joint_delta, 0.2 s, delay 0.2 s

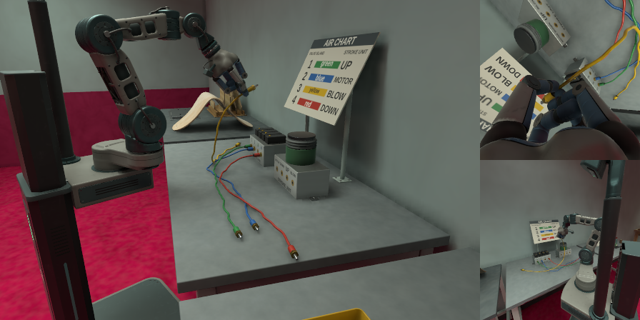R joints 73 -77 -29 119 28 52 -94, 439 -246 309, 56 -25 -79, 35 93 -5, 0, tips 0 -15 156, -16 0 128, 0 0 147, 23 0 96. Torso joints 583. Base. Camera -270 -1094 420, 60 74 -31, 77 -63 -1

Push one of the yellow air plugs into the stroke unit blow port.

R608629614470312546537500t500526481i497500497m500493498r501500502 B500500500
